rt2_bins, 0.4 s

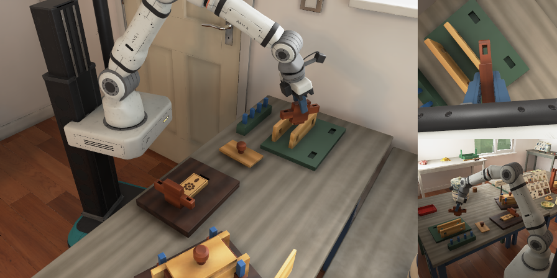R 689 54 168, 29 24 -93, 63 -77 0, 17. Base. Camera 738 -940 723, -28 76 -58, 94 34 0

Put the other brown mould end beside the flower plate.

0 81 72 126 127 127 78 254 128 128 128
